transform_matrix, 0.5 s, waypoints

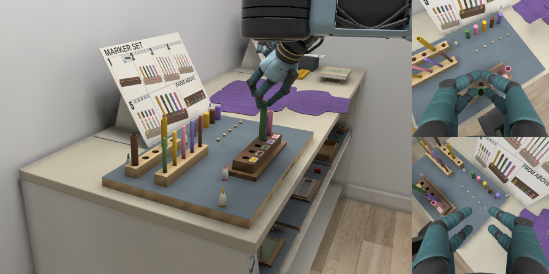R 518 -253 247, 38 39 -84, 71 -71 0, 27, tips 19 -22 131, 19 22 131, -19 22 131, -19 -22 131. L 445 2 188, 47 -27 -84, -50 -86 0, 0, tips 19 7 130, 19 -6 130, -19 -12 132, -19 15 131. Base. Camera 151 905 456, 41 -84 -37, -89 -45 3
right matrix: 0.595 0.708 0.381 0.518 0.593 -0.706 0.386 -0.253 0.543 -0.003 -0.840 0.247; gripper: 0.027; thumb: 0.019 -0.022 0.131; index: 0.019 0.022 0.131; middle: -0.019 0.022 0.131; ring: -0.019 -0.022 0.131
left matrix: 0.724 -0.504 0.471 0.445 -0.423 -0.864 -0.275 0.002 0.546 0.000 -0.838 0.188; gripper: 0.000; thumb: 0.019 0.007 0.130; index: 0.019 -0.006 0.130; middle: -0.019 -0.012 0.132; ring: -0.019 0.015 0.131
base: 0.000 0.000 0.000

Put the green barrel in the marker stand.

right matrix: 0.594 0.708 0.381 0.518 0.595 -0.706 0.385 -0.253 0.541 -0.002 -0.841 0.248
left matrix: 0.725 -0.501 0.473 0.442 -0.421 -0.865 -0.272 0.001 0.545 -0.002 -0.838 0.176; thumb: 0.019 0.005 0.130; index: 0.019 -0.002 0.129; middle: -0.019 -0.006 0.129; ring: -0.019 0.009 0.129
